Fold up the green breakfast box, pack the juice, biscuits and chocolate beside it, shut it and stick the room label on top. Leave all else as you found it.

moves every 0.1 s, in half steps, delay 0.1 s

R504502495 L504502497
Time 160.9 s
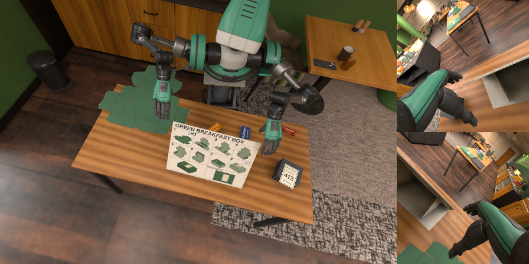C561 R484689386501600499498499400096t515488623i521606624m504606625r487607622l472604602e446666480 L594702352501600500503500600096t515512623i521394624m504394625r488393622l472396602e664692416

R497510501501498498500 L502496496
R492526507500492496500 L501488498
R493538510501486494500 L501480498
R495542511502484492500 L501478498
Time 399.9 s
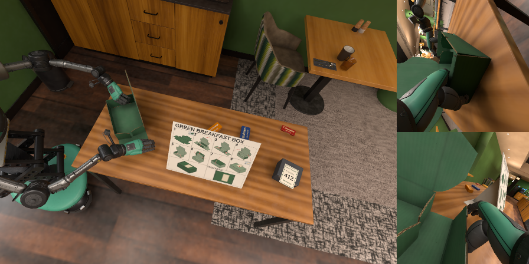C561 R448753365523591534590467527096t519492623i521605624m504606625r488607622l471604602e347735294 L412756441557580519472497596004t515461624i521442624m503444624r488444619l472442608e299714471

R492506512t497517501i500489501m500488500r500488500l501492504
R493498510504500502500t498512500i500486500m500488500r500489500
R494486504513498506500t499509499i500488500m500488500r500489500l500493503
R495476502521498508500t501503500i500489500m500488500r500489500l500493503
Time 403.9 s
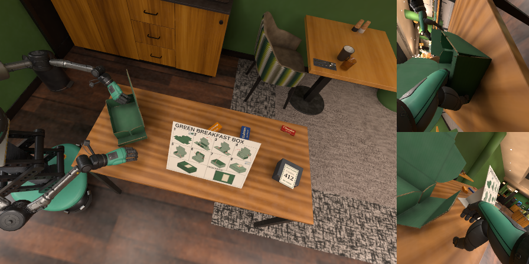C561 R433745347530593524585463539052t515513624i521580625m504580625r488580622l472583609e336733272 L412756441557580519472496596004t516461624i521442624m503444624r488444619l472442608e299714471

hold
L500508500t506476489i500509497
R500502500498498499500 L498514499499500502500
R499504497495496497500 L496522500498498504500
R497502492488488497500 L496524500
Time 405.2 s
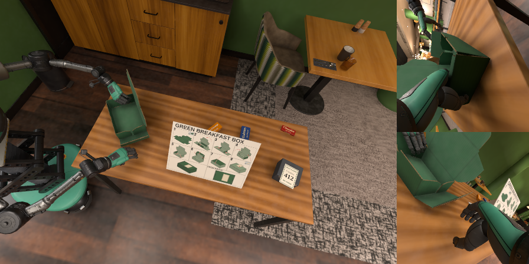C561 R433746344525596516564471571052t515513624i521580625m504580625r488580622l472583609e341725270 L412757441556580519472497596003t515461624i521441624m503444624r488444619l472442608e299714471

R502502501499494502500
hold
R502500501
hold
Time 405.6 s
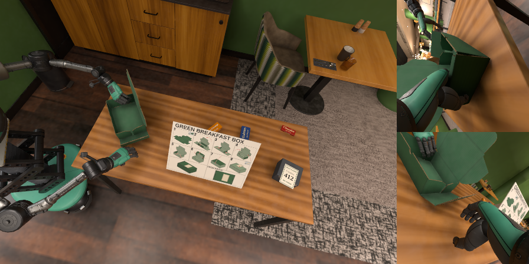C561 R433745343522596516556475579052t515513624i521580625m504580625r488580622l472583609e343725271 L412757441556580519472497596003t515461624i521441624m503444624r488444619l472442608e299714471

hold
R517502515500492500500
R531502528501482498500
R536502532501478498500 L497522501
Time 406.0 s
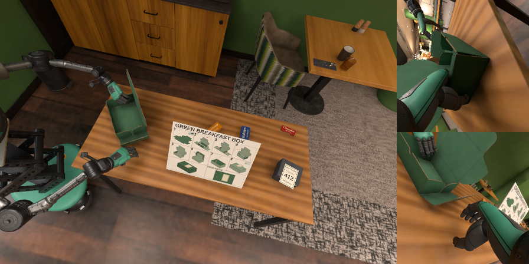C561 R434745344521596516554474580052t515513624i521580625m504580625r488580622l472583609e344725273 L412756441556580519472497596003t515461624i521441624m503444624r488444619l472442608e299714471

R531500533504478497500
R523496535507474494500
R515496538509472491500
R504492537511472490500
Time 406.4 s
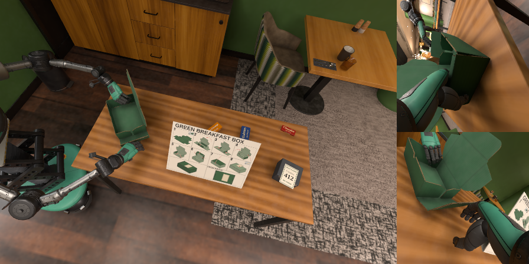C561 R440745352520595523538471588052t515513624i521580625m504580625r488580622l472583609e350724283 L412757441556580519472497596003t515461624i521441624m503444624r488444619l472442608e299714471

R495492538514470489500
R492490536514470489500
R490490535514470489500
R490490535516470490500i499500500
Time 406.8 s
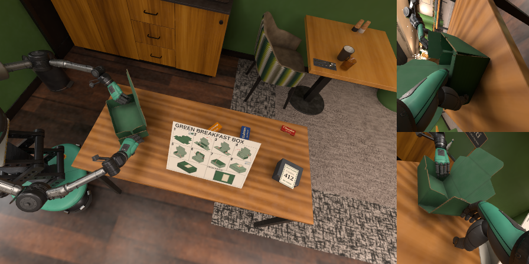C561 R439742360522590537516460590052t515513624i521580625m504580625r488580622l472583609e353725290 L412757441556580519472497596003t515461624i521441624m503444624r488444619l472442608e299714471

R492492536515470492500
R492494536512470493500i500501500
R491496538511470492500
R490498540511468492500i501502501
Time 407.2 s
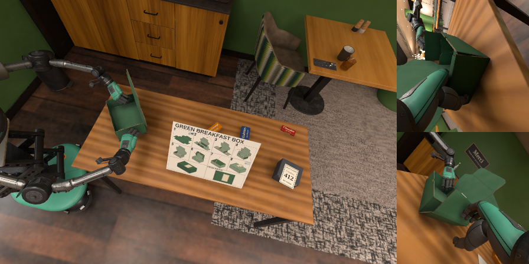C561 R437740367519585549495451587052t515513624i520579625m504580625r488580622l472583609e356724298 L412757441556580519472497596003t515461624i521441624m503444624r488444619l472442608e299714471

R489502541509468491500
R489506541506468492500
R488508543504470491500
R486510544499474488500
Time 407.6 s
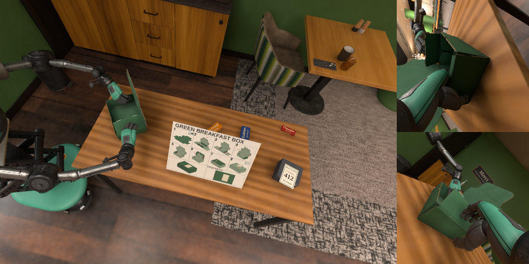C561 R434739377511579560469445577052t515513624i521581626m504580625r488580622l472583609e361716310 L412757441556580519472497596003t515461624i521441624m503444624r488444619l472442608e299714471

R486512542490482484500 Li499510496
R491512538482494482500
R495516533474504481500i501501499
R500514529471510482500
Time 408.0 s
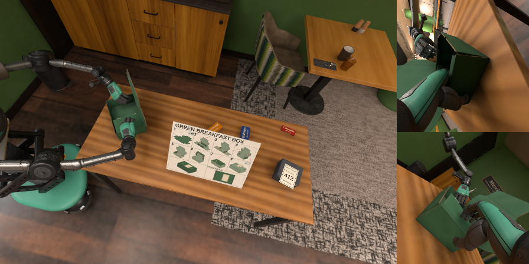C561 R431741386512581557453454575052t515513624i521581626m504580625r488580622l472583609e362712318 L412757441556580519472497596003t515461624i520442624m503444624r488444619l472442608e299714471

R501514527473512483500
R502518523476514480500i500499500
R503526517477514478500e493518477
R505530513478512476500
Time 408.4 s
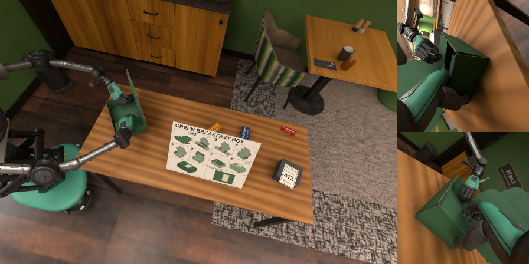C561 R431744391528588538455477586053t515513624i522582625m504580625r488580622l472583609e360718314 L412757441556580519472497596003t515461624i520442624m503444624r488444619l472442608e299714471

R504534511481510475500i499498500
R503524508490506484500
R504510502496502494500
Ri500498501
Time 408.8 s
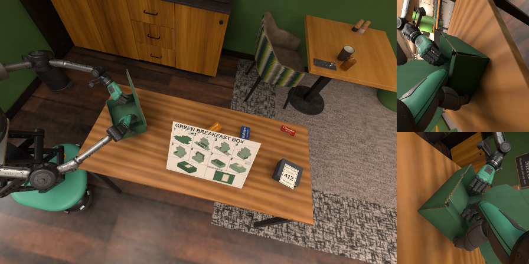C561 R432750392543587525459495591053t515513624i521581625m504580625r488580622l472583609e358721311 L412757441556580519472497596003t515461624i520442624m503444624r488444619l472442608e299714471

hold
R504506500498500499500t500503500i500499500m500497500r500497500l500496500
R504520500495500491500t500505500m500495500r500495500l500494500
R504532500493500481500t500505500i501500500m500495500r500495500l500494500
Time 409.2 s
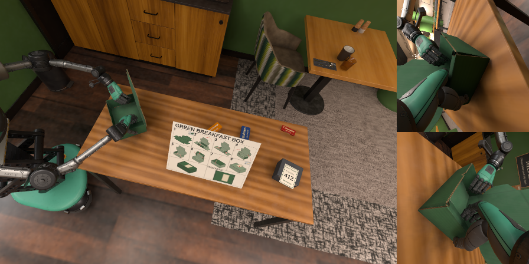C561 R432750392545586524459496591052t515513624i521581626m504580625r488580622l472582609e358721310 L412757441556580519472497596003t515461624i520442624m503444624r488444619l472442608e299714471

R504528497493500486500t500504500m500495500r500495500l500494500
R504514495496498494500t500504500m500495500r500495500l500494500 Lr499500500
R506504496499498497500t500504500m499500500r500494500l500494500
R506504496501498498500t500504500m500501500r500494500l500494500
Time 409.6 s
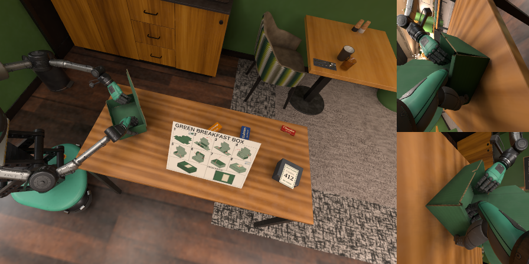C561 R433754392552583521459503591045t515518624i521582626m504575625r488574622l472575609e357723308 L412757441556580519472497596003t515461624i520442624m503444624r488444619l472442608e299714471

R505504494501498498500t500504500r500494500l500495500
R505504494501496498500t500504500i499500500r500494500l500495500
R504504495t500504500r500494500l500495500
R504504497499498497500t500504500r500499499l501495500
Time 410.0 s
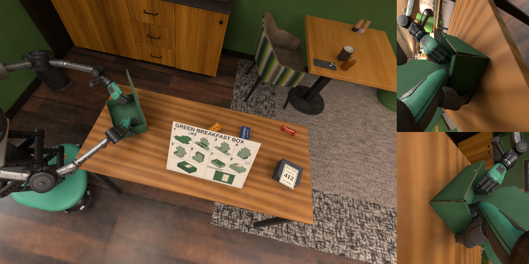C561 R434755390553581523457503590041t515523624i521583626m504576626r488567622l472567609e357724308 L412757441556580519472497596003t515461624i520442624m503444624r487444619l472442608e299714471

R504504495499498497500t500504500i500500499r500500499l501495500
R506504496500496500500t500504500l500495500
R506504496500496500500t500504500l500495500
R504504495501498498500t499504500i500500501l500495500
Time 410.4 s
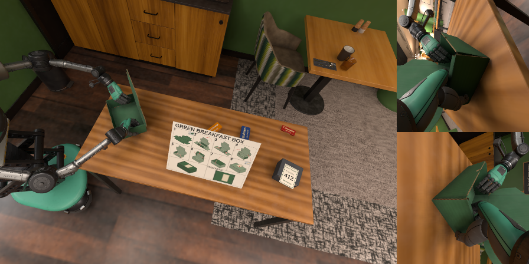C561 R434755390554581524455504589037t516528624i521583625m504577626r487568622l473560609e357724307 L412757441556580519472497596003t515461624i520442624m503444624r487444619l472442608e299714471

R505504494501498498500t500504499i500496501m500497499r500505500l499505501
R504504495501498498500t501515495i500489500m500494499l500518500
R504504495501498498500t503525490i500483498m500491498
R504504495501496498500t503526488i500483497m500491497
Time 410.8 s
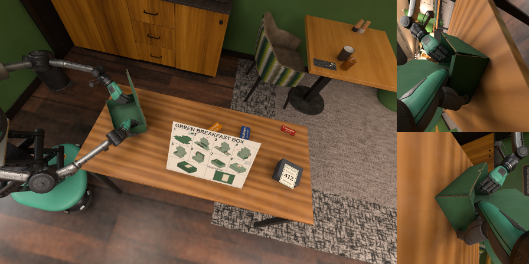C561 R435755389555580525453504588029t515534623i521581626m504576625r487572622l471564610e357724307 L412757441556580519472497596003t515461624i520442624m503444624r487444619l472442608e299714471

R504502497t502518493i500488498m500492498r500496499l501501500 Lt505476489r501499501
R503502499500498500500t501514495i500489498
R503502499l500499500
hold
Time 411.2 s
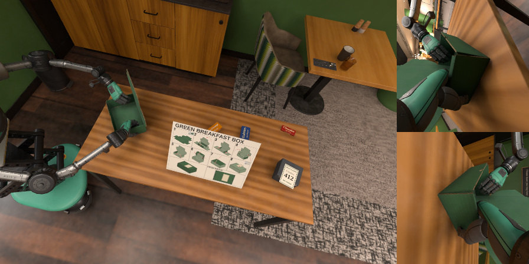C561 R435756388555579527451504587021t516539622i521577625m504573625r487570621l473573610e357724307 L412757441556580519472497596003t514461623i520441624m503444624r488443620l472442608e299714471

Rr500499500
Rt502517493i500487498m500492498l500499500
Rt502520491i500485497m501491497r500499500
Rt503523490i500484497m501490497
Rt502519492i500486498m500491498l500499500
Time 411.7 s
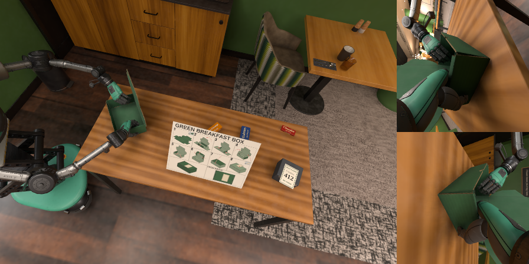C561 R435756388555579527451504587020t516539622i521577625m504572625r487568621l472573609e357724307 L412757441556580519472497596003t514461623i520441624m503444624r488443620l472442608e299714471

Rt502521491i499485497m500490497l500498500
Rt501513495i499490498m500493498r500501500l500499500
Rt501512495
Rt501513495m500493498r500498500l500499500
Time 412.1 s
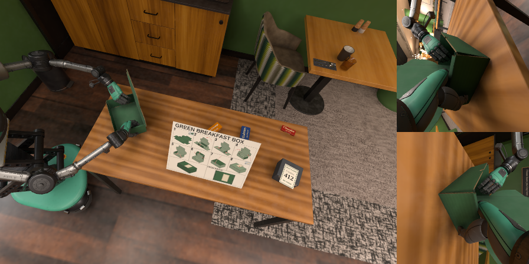C561 R435756387555579527451504587017t515540622i521574625m504570625r487568621l472571609e357724306 L412757441556580519472497596003t514461623i520442624m503444624r488443620l472442608e299714471

Rr500498500
hold
R503502504
hold
R501502503
Rt502517493i500490498m501493498
R501502503t502520491i500488498m501492498
R501502503501498503500t503523489i500486497
R502502501504496506500m500491497r500499500l500499500
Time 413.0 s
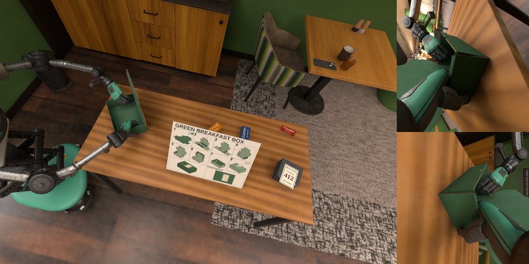C561 R435756387555579527451504587016t515540622i521573625m504569625r487567621l472570609e357724307 L412757441556580519472497596003t514461623i520442624m503444624r488443620l472442608e299714471

R504502502504494511500r500498500l500498500
R503500504506492512500r500497500
R501500503505492509500r500499500
Rr500502500l500501500
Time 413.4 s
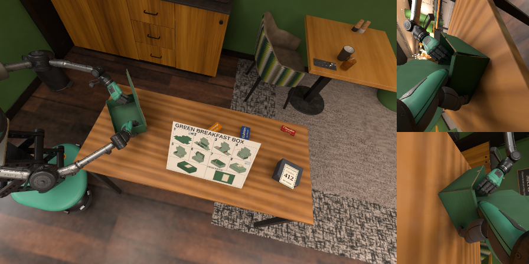C561 R436756387549581532448498585012t516541622i521570624m504567624r487565621l472569609e358722309 L412757441556580519472497596003t514461623i520442624m503444624r488443620l472442608e299714471

Rr500503500
Rt502522490m500492498r500499500l501500500
Rr500497499l500499500
Rl500498500
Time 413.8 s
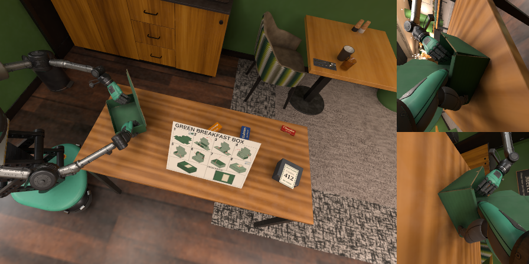C561 R436756387547582532447497585012t516542622i521570624m504567624r487566621l473569609e358722310 L412757441556580519472497596003t514461623i520442624m503444624r488443620l472442608e299714471

R500502504i500489497r500499500
Rr500499500
Rl500501500
Rr500501500
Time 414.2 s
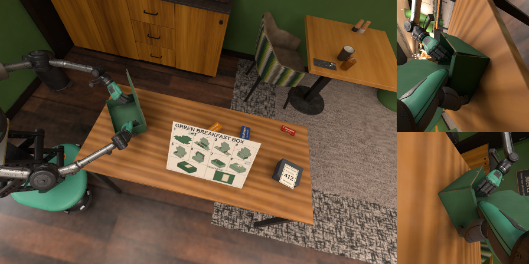C561 R436756387547582532447497585011t516542622i521569624m504566625r487565621l472568609e358721310 L412757441556580519472497596003t514461623i520442624m503444624r488443620l472442608e299714471

hold
R499502506500508504500r501500500
R499502506498520508500r500498500
R498500508499528511500t503523490m501492497l500498500
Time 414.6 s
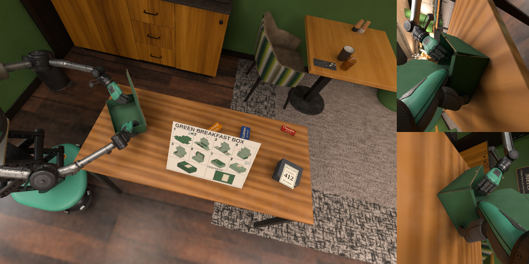C561 R436756387547583530451497587010t515542622i521568624m504566625r488565621l472569609e358722310 L412757441556580519472497596004t514461623i520442624m503444624r488443620l472442608e299714471

R498500508499532511500i499491498r500497499
R499500506497534512500t504523489i499493498
R499500506497534512500t505524488i499495499
R502502505498520510500t506525488i500495499m500492498l500498500
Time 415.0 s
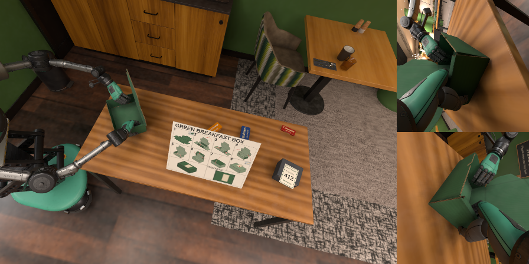C561 R435756387546587517472495596008t513541623i520564623m505565624r488567621l472567609e357724307 L412757441556580519472497596003t514461623i520442624m503444624r488443620l472442608e299714471

R504502502499496506500i500497500r500496499
R504502500499478502500
R503504499499472502500t507527487
R502504501499470502500t507527487i500495498m500491497l500497499
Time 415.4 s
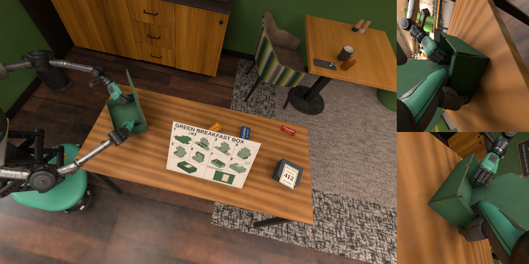C561 R435755387543588519467496594008t514542623i520565624m505565625r488566621l472566610e358722309 L412757441556580519472497596003t514461623i520442624m503444624r488443620l472442608e299714471

R501504503499470502500i500493498
R501504503499468502500r500497499l500499500
R500504504499468502500t505524488r500497500
R499504506500480496500i500492498m500492497r500499500l500499500
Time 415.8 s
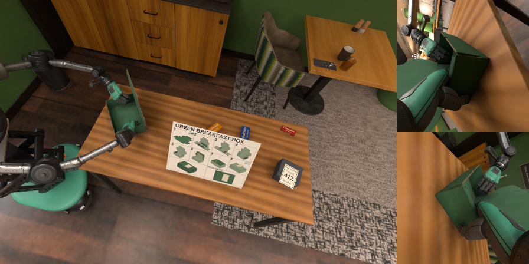C561 R436756387537588528446496584004t516545622i521565624m505563624r488563620l472564609e360716316 L412757441556580520472496596004t514461623i520442623m503444624r488443620l472442608e299714471

R497504507500498487500t503522489r500499500l500499500
R495504506502512481500r500499500
R495506506503518479500l500501500e482544440
R496506509501514483500
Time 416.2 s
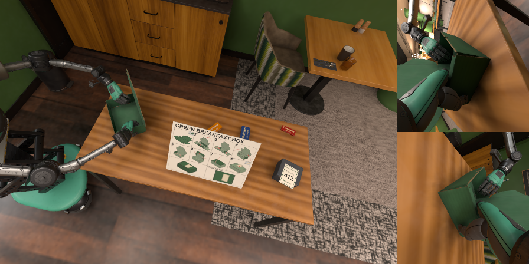C561 R435755387547584528447501585003t517545622i521565624m505563624r488562620l473563609e359719313 L412757441556580520472496596004t514461623i520442623m503444624r488443620l472442608e299714471

R497504507r500498500
Rl500499500
hold
Rt502523488r500497499
R498504508501506503500
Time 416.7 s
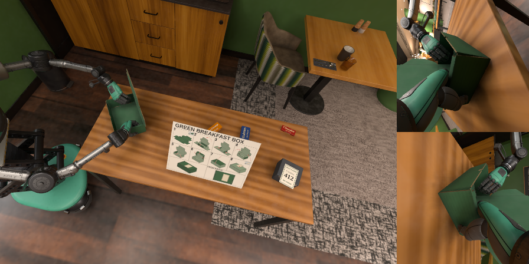C561 R435755387552581526451504587004t517545623i521564624m505563624r487562621l473564609e358722307 L412757442556580520472497596004t514461623i520442623m503444624r488443620l472442608e299714471

R500504509503518508500l500501500
R500502509505526513500i500493498r501497499
R502502510504530515500i500494498 Lt507475488
R503502508504530515500i500495499m500493497
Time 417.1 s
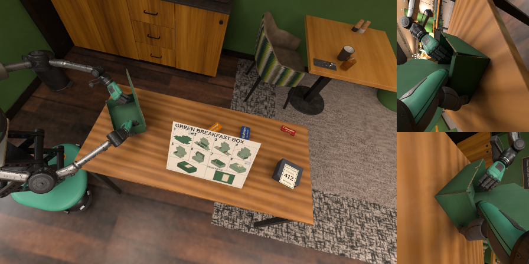C561 R435755387550584521461500592004t516544623i521563624m505563624r487563621l473564609e357723307 L412757442556580520472496596004t514461623i520442623m503444624r488443620l472442608e299714471

R503502508503530517500t504525487i499497499r500496499l500499500
R502502505503518512500t505526487i500499500
R504504502501494507500m500494498
R504504500500478504500t507528486
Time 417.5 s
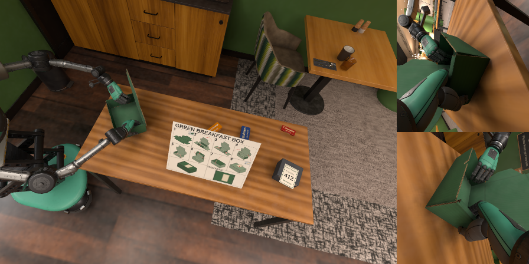C561 R435755388545588514477496597005t513541623i521561623m505563624r488565621l473567609e357723307 L412757442556580519472497596003t514461623i520442623m503444624r488443620l472442608e299714471

R504504502499472502500
R502504501499470502500t506526487r501495498
R501504503499470502500i499497499r501495498l499498500
R501504503499470502500t505526487i499495498m500492497
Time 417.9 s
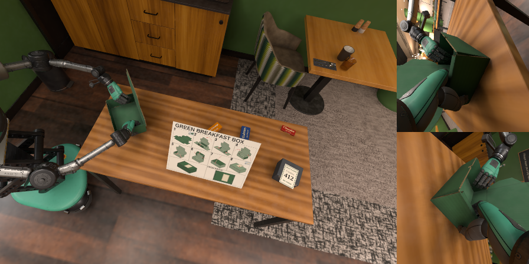C561 R435755387541588522459496591004t515544623i521563624m504563625r488563621l473564609e359719312 L412757442556580520472496596003t514461623i520442623m503444624r488443620l472442608e299714471

R501504503499470502500i500493498l500498500
R500504504500480496500t504524488i500492498l500499500
R497504505502498487500m500492497
R495506506502512481500
